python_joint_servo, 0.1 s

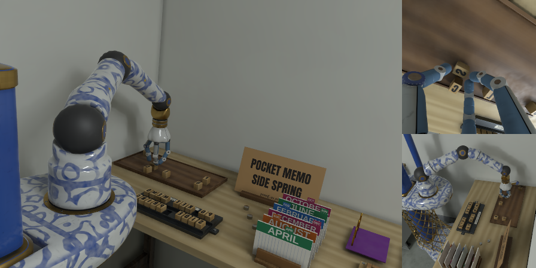R joints -34 68 -31 63 35 57 97, 630 194 48, 1 0 -100, -10 -100 0, 26, tips 0 -43 147, 8 5 147, -8 5 146. Torso joints 590. Base. Camera -483 -601 611, 84 46 -30, 51 -86 10
arm.servo_j([-0.596, 1.190, -0.544, 1.091, 0.605, 1.000, 1.692])
arm.gripper.move(0.026)
arm.move_thumb(0.000, -0.043, 0.147)
arm.move_index(0.008, 0.005, 0.147)
arm.move_middle(-0.008, 0.005, 0.146)
torso.move(0.590)
base.move(0.000, 0.000, 0.000)

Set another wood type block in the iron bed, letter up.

arm.servo_j([-0.591, 1.211, -0.538, 1.079, 0.608, 0.988, 1.693])
arm.gripper.move(0.025)
